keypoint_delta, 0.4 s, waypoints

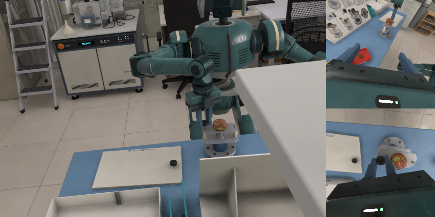R 83 591 949, 1 100 1, 95 -1 32, 24. L 466 514 1040, -81 46 -37, -39 4 92, 110. Camera 719, -5 48 87, 99 10 0

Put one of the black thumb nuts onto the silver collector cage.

R500508500504501502496501499 L500500500
